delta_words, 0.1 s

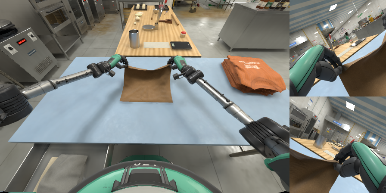R 172 401 583, -33 69 65, -15 -72 68, 0, tips 16 44 122, 21 56 125, 4 55 124, -12 52 122, -28 54 110. L -131 403 583, 46 74 49, -35 66 -66, 0, tips 16 -43 121, 21 -56 124, 4 -56 124, -12 -54 122, -28 -56 110. Base. Head 0 48. Camera 1334, 0 80 61, 100 0 0

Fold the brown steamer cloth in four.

R left 1 near 4t501509496i499492497m500499499r500500500l500500500 L left 1 near 5t500493497i500505498m499502499r500500500l500500500 B500500500
